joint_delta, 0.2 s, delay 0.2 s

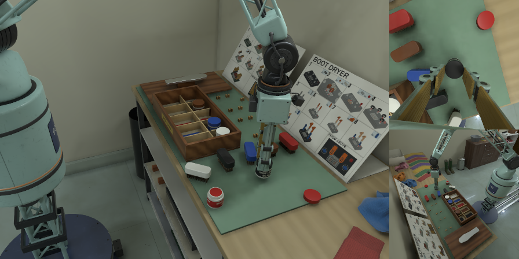R joints 29 51 100 0 29 0, 728 -394 892, 0 0 -100, -49 -87 0, 49. Torso joints 222. Base. Camera 229 -1028 1525, 32 76 -56, 92 -39 0

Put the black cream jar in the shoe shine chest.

R462438546503516409490 B500500500
